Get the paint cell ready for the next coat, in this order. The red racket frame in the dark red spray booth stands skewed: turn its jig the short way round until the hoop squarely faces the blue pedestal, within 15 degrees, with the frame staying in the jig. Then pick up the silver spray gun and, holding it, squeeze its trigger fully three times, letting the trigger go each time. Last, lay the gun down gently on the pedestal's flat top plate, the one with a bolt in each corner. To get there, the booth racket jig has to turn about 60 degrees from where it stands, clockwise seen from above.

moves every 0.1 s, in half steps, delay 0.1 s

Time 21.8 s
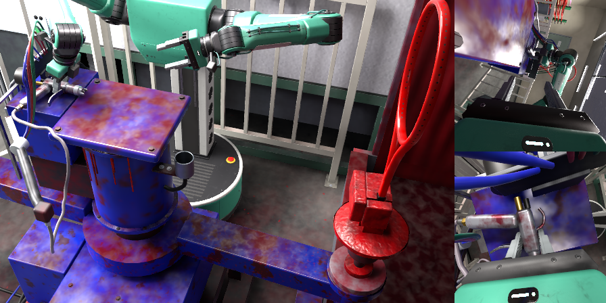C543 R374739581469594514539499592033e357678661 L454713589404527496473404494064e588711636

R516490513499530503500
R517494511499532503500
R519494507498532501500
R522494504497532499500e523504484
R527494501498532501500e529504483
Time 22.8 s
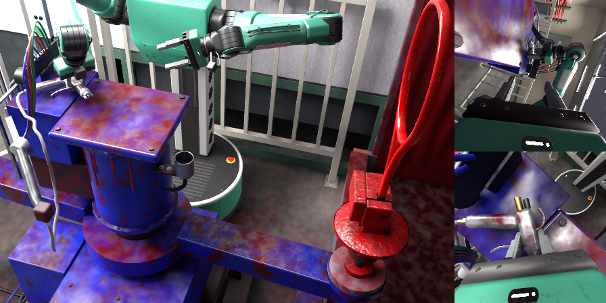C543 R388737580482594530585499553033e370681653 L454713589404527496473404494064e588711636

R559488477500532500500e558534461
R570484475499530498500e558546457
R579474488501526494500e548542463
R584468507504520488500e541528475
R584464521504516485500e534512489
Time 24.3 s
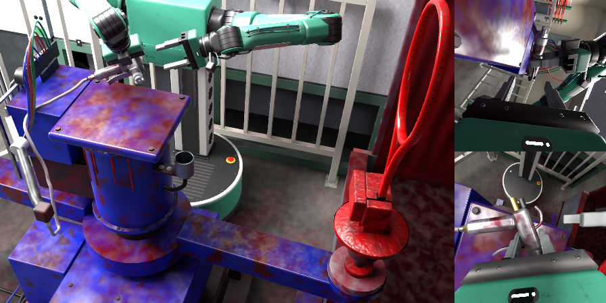C543 R433721581518591536595474516036e387686646 L453713589404527496473404494064e588711636

R481502503e492514491
R488498503e499514491
R496496505e506512491
R502494506503500501500e510512493 L501498504
Re510510493
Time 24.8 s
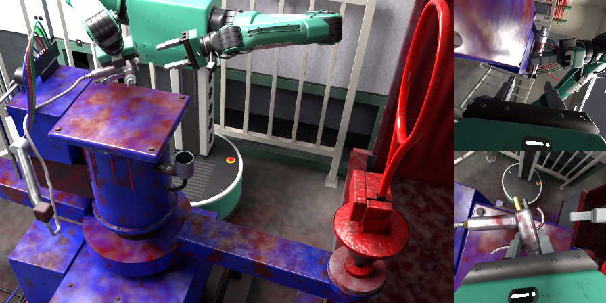C543 R430723580520591537595473514034e385687646 L454713589404527496473404494064e588711636

hold
hold
L474500505499498498500e483494482
L450502504495498496500e463482467
R500496507 L430506503494498494500e450466461
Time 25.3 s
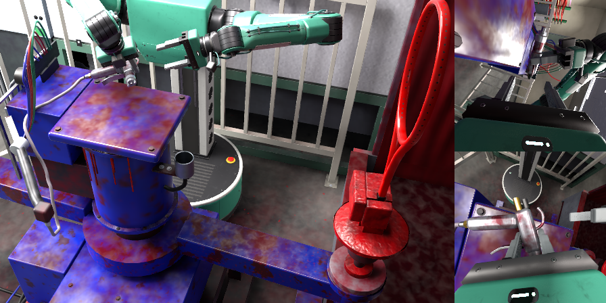C543 R430722580519591537595474514034e385687646 L450713589404528495472404495064e584709633

L426506501494496494500e444458463
L429510502e443468461
L436512502497498499500e446486459
L447512500
L457512500
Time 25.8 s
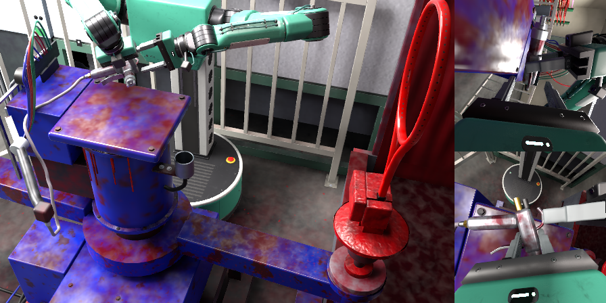C543 R430723580520591537595473514034e385687646 L432716589405531492469405498064e571701624

L465508502
L473506503
L486502504
hold
L501498504
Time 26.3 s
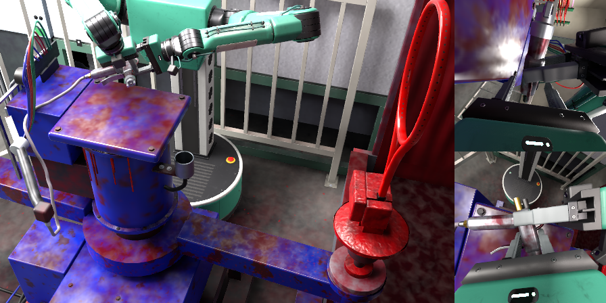C543 R430723580520591537595473514034e385687646 L425719588405531492469405498064e566699621

L501498504499500498460
L499498503499500498460
L499496503500500500460
L501494504499500503466
L501496504500500500500
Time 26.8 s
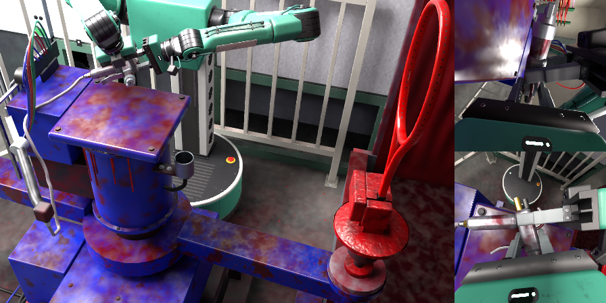C543 R430722580520590538595473514034e385687646 L425719588405531492469405498032e566699621

hold
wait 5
L501494504
hold
hold
hold
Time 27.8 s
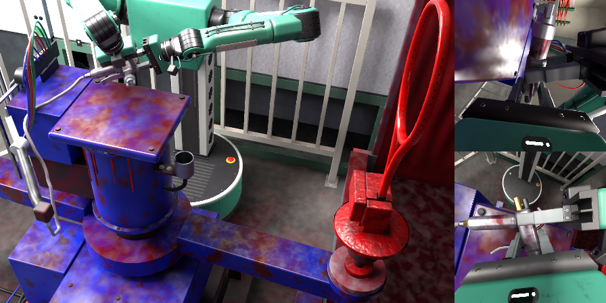C543 R430722580520590538595473514034e385687646 L425719588405531492469405498032e566699621

R501494504498500501500
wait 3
R499496506
hold
hold
R501494504
hold
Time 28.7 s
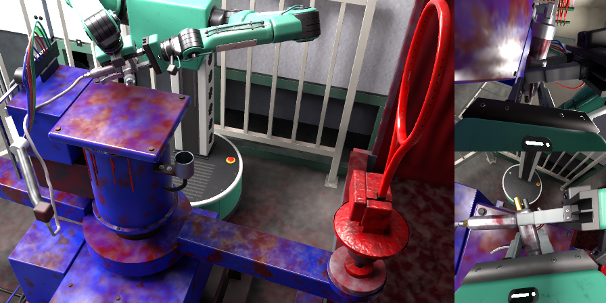C543 R430722580520591538595473514034e385687646 L425719588405531493469405498032e566699621

R499496506
R499496506 L502498506
hold
hold
R501498504500500500516
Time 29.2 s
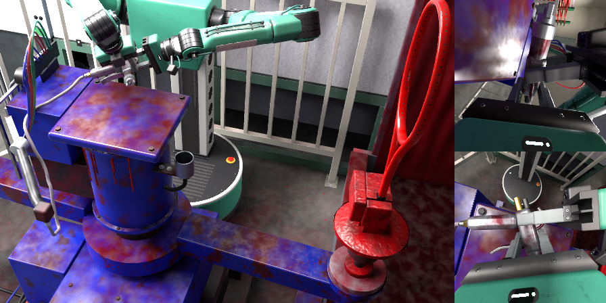C543 R430722580520591538595473515034e385687646 L425718588405531493469405498032e566699621

hold
hold
hold
R498496504497502499500
R496484505488504496500
R492470506477504494500
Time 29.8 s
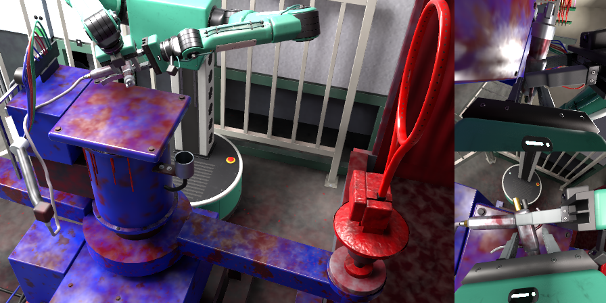C543 R430721580521591536595473514050e383685647 L424719588406532493468405498032e565699621

R486458504468504492500
R483454504467502491500
R483460504470492491500
R485472503474482491500
R488488503481474493500
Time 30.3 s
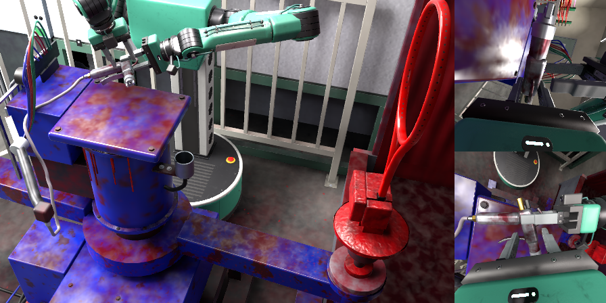C543 R426711580528595511593470524050e371676658 L424719588406532493468405498032e565699621

R489496505486468497500
R492500506487466499500
R493500507487464499500
R491500508487466499500e491506497
R488498508489466498500e489506498
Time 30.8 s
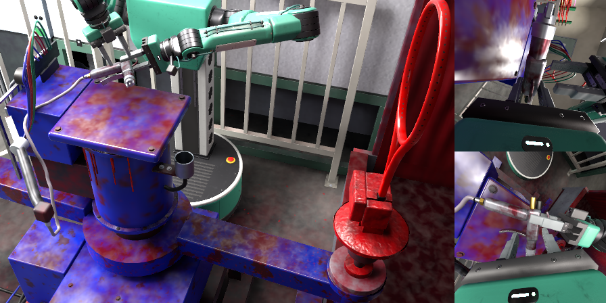C543 R423711580528596507579473554050e366677659 L424719588406532493468405498032e565699621

R490498507488466496500e488508496
R490500507488466496540
R490500507487466499500
R490498507487466499500
R493498507489466498500
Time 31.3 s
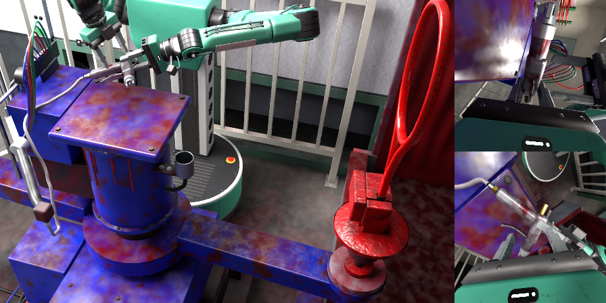C543 R420711581528596505557479579089e361678659 L424719588406532493468405498032e565699621

R492500506489466498500
R492500506486466497500
R490498507486466497500
R491496508489466498500
R490498507489466498500
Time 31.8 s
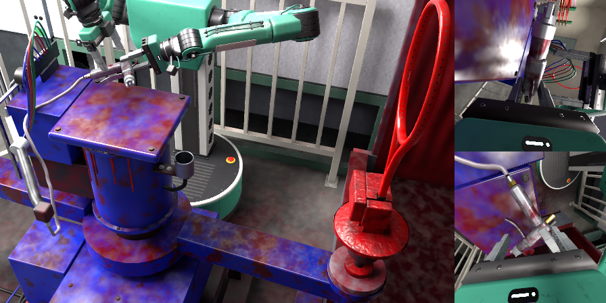C543 R418712582529596503528488595090e357681659 L424719588406532493468405498032e565699621

R492500506487466499500
R492502506487468499500e489508498
R496504508489472498500e491508497
R500514507493480497500e491514494
R508530504497488499500
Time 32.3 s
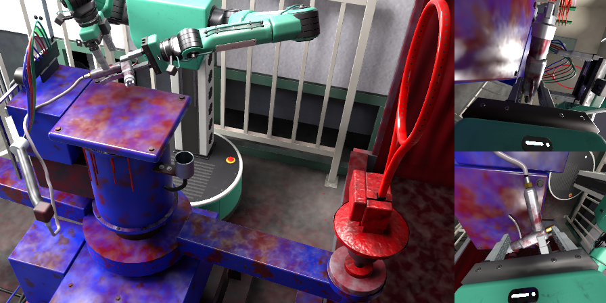C543 R416713583530595502499498600090e352683660 L424719588406532493468405498032e565699621

R512536504
R508520504
R503504505
hold
hold
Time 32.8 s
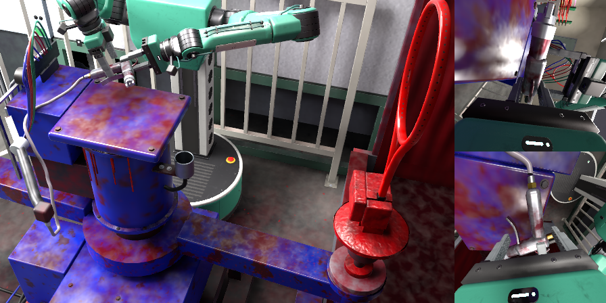C543 R417719583530595502496499600090e351685659 L424719588406532493468405498032e565699621

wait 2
R503498505
hold
R502496503
R502496503
hold
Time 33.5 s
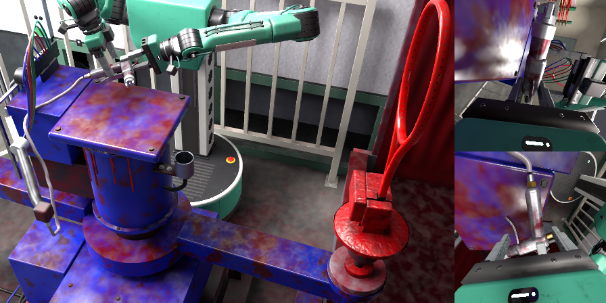C543 R418718583530595502496499600090e352685659 L424719588406532493468405498032e565699621

hold
R502508503499500498500
R503522505501502497500
R506528506502504496500
R506528506504502495500
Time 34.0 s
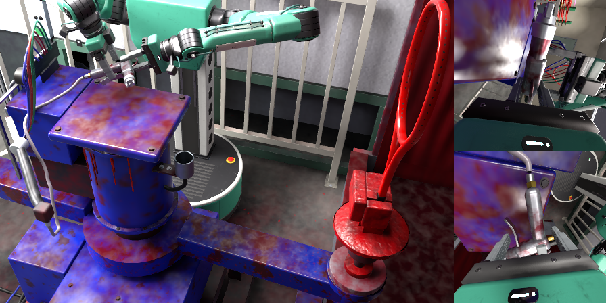C543 R418723583532595503497498600090e350687658 L424719588406532493468405498032e565699621

R503518505502502496500
hold
R501498504
R502498503500500500460
R502498503500500500460
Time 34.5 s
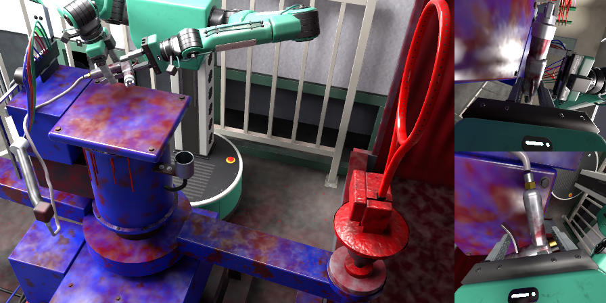C543 R419725583534594503498497600084e349688658 L424719588406532493468405498032e565699621

R501498504500500500460
R501496504498500501490
R499496503498500501490
R501498502500498500490
R501498502500498500490
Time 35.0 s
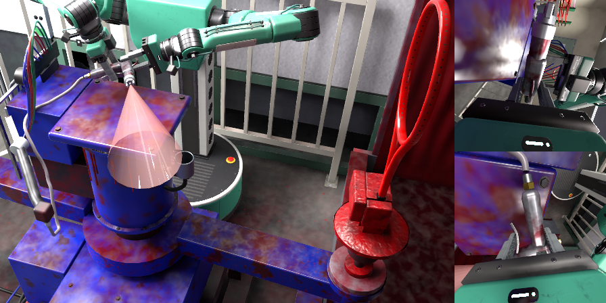C543 R419725583533594503498497600059e349688658 L424719588406532492468405497032e565699621

hold
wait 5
R499498503499500498531
hold
R501496504500498500500
hold
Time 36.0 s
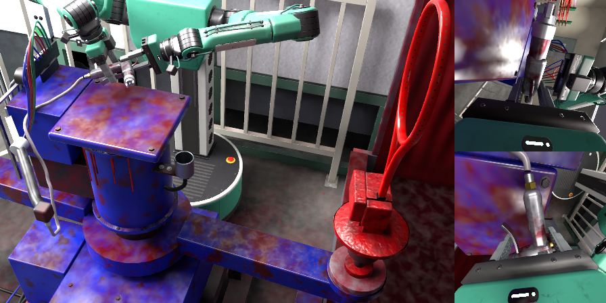C543 R419725583534594503498497600090e348688658 L424719588406533493468405498032e565699621

hold
hold
R501498504500500500460
R501498504500500500460
R502498503500500500460
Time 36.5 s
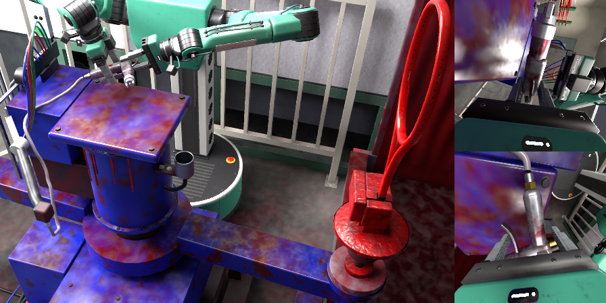C543 R419725583534594503498497600074e348688658 L424719588406532493468405498032e565699621

R503498505500500500460
R501498502498500501490
R499498503500500500490
R499498503500500500490
hold
hold
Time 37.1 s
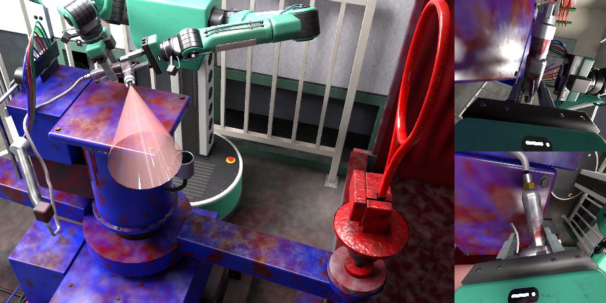C543 R419725583534594503498497600059e348688658 L424719588406532493468405497032e565699621

hold
hold
R501498502500500500531
hold
hold
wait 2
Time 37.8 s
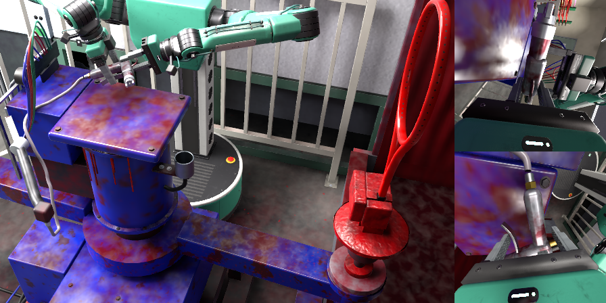C543 R419725583534594503498497600090e349688658 L424719588406532493468405498032e565699621

hold
R501496504498500501460
R501498504498500501460
R501498504500500500460
R502498506502500499460
R501498502500500500490
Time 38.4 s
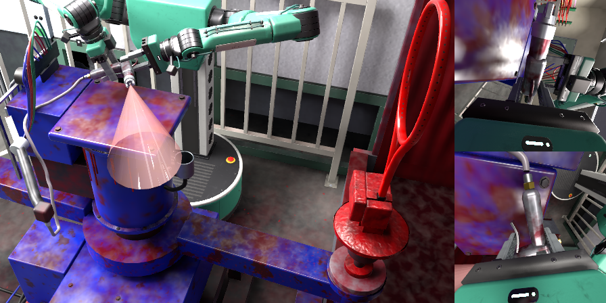C543 R419725583533594503498497600059e348688658 L424719588406533493467406497032e565699621

R501498502500500500490
R501498502500500500490
hold
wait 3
R499498503500500500531
hold
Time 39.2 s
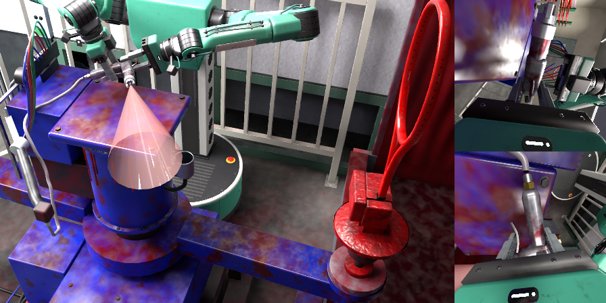C543 R419725583533594503498497600081e349688658 L424719588406533493468405497032e565699621

hold
hold
R501494504
R498486504
R495476503
R492470503e508490502
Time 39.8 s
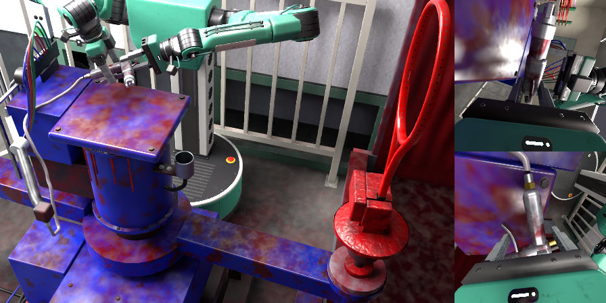C543 R418724583533594503498497600090e349688658 L424719588406532493468405498032e565699621

R492474506500500500462
R496484515
R497496521
R497498524
R498498523
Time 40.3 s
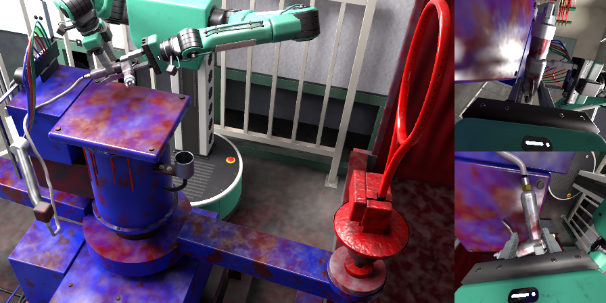C543 R416720586533594504498497600052e347686661 L424719588406532493468405498032e565699621

hold
hold
R502498503500500500496
hold
hold
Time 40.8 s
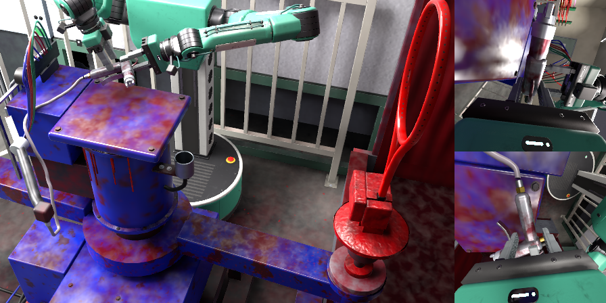C543 R416720588533594504498497600048e346685662 L424719588406532493468405498032e565699621

hold
hold
R505508504
R509522503
R511526502
R511522505
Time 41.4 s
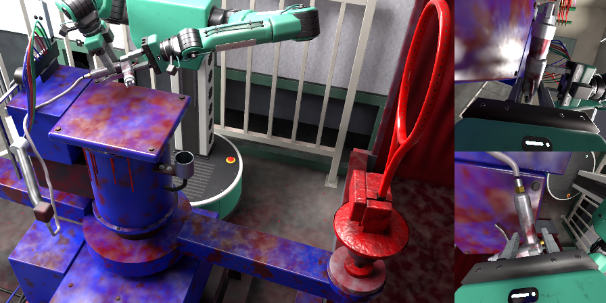C543 R418724588534594504498497600048e346687661 L424719588406532493468405498032e565699621

R508514504
hold
hold
R501498504500500500460
R501498504500500500460
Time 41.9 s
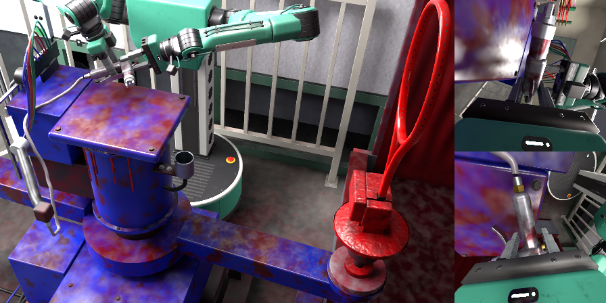C543 R418726588534594504498497600040e345687660 L424719588406532493468405498032e565699621

R501498504498500501460
hold
hold
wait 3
L502498503500500500500
hold
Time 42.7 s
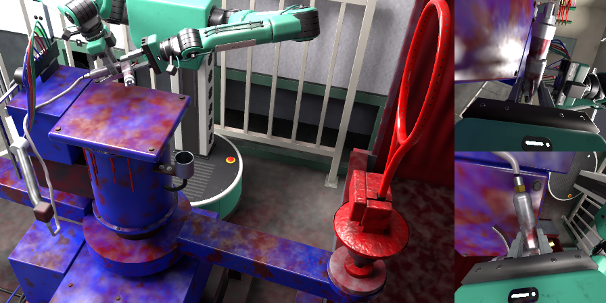C543 R418726588533594503498498600030e345687661 L424719588406532493468405498032e565699621

hold
hold
hold
L501498504
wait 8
L501498504500500500532
hold
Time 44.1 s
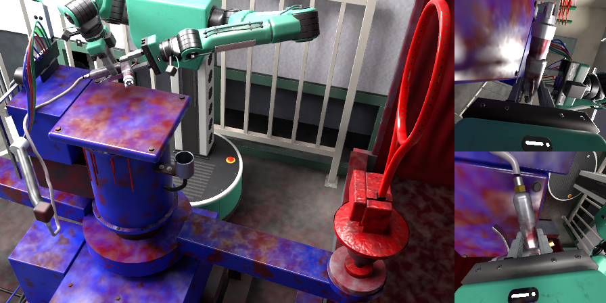C543 R418727588533594503498497600030e345687661 L424720588406532493468405497046e565699620

R505492504499498498500 L502498503
hold
L519490504498498501500
L552476506
L580468509499500503500
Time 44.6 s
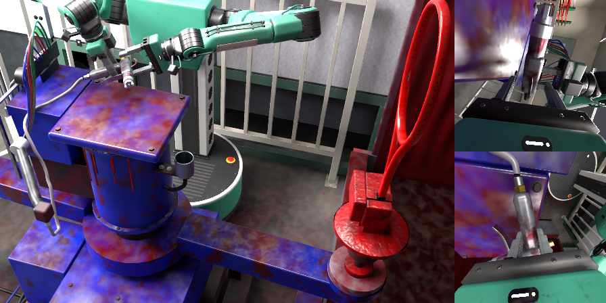C543 R418727587533594503499497600030e345688660 L429717589406532492468405498064e569700623

L592466511
R506492501500502500500 L586470510500500500500
R501494494501510502500 L574472510
R500498486502518503500 L562478509
R499500477503526508500 L549482508
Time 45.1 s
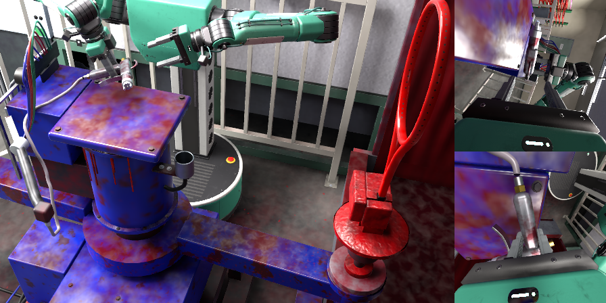C543 R418727585531595502506496600030e347687660 L450710590405531492469405498064e586709634

R497500471504530509500 L532488505
R496502469504534509500 L515492504
R494502470502534511500
R492500470502536511500 L498498504
R494500470502536511500
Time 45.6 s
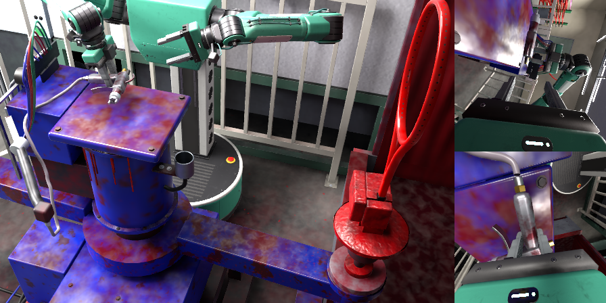C543 R416730576522598498537494593030e355685657 L455709590405531493469405498064e588710636

R494500470503536512500e547492483
R494502470505538511500e551494483
R496500472505538511500
R497500473505540511500
R497500473505542511500
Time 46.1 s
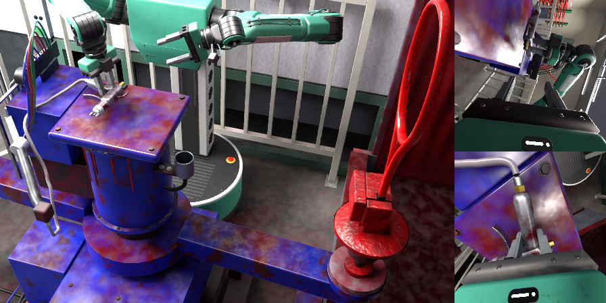C543 R414733567510599497565495576030e366684652 L455709590405531493469405498064e588711636

R498500475505540511500
R499498477504540509500
R498500479504536509500
R495506482504532509500
R496512486503524505500
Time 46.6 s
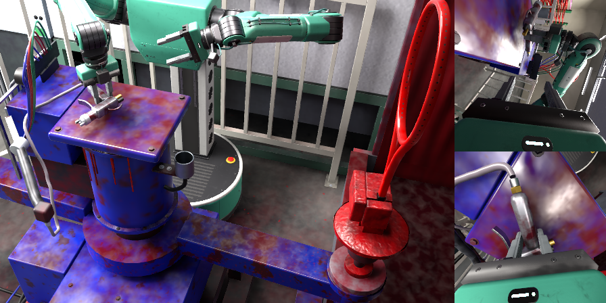C543 R412736559501600499584500554031e377688647 L455709590405531493469405498064e588711636

R494516492
R496512498
R497502502
hold
hold
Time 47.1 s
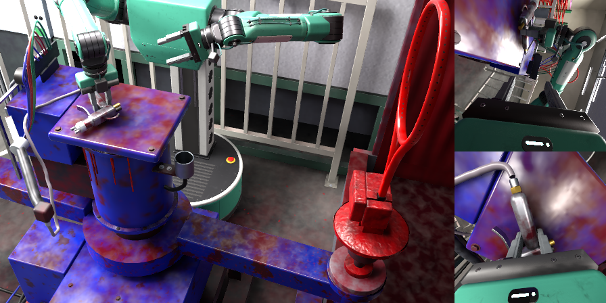C543 R411740557500600500587500550031e377691645 L455709590405531493469405498064e588710636

hold
hold
R501492504 L498498504
L495498503
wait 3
R501496504 L501498504
R501500504
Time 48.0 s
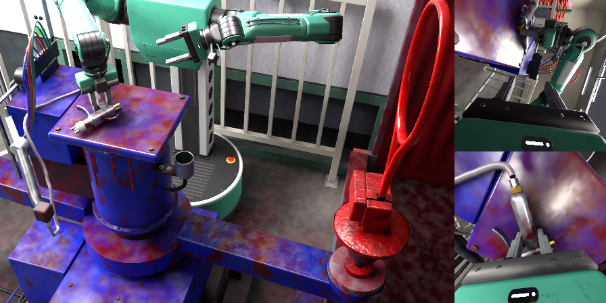C543 R411740557500600500587500550031e377691645 L454709590405531493469405498064e588710636

R501504504
R498504504
R501506504
R501510504
R498498504500500500500
